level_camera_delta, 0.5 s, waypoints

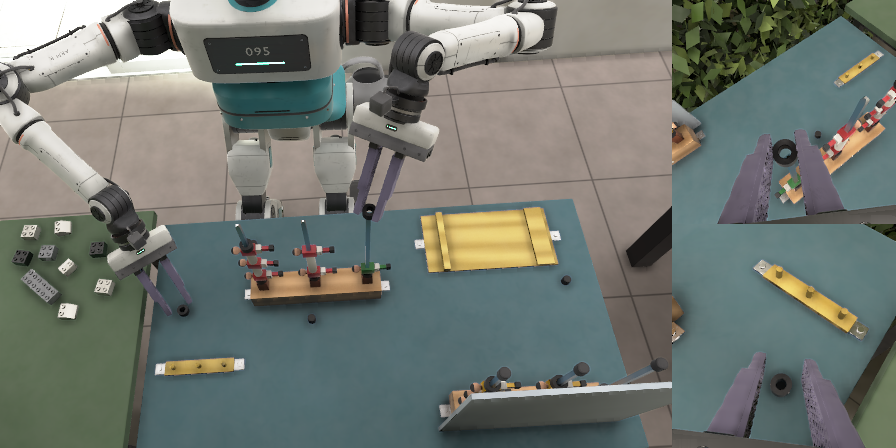R -395 1075 391, 34 79 -51, -84 1 -55, 37. L 22 770 441, -28 79 -55, -89 -1 45, 23. Base. Camera 1835, -4 88 47, 100 4 0

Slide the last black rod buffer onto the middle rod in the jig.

R499541499501500501463 L499541501500500499477 B500500500
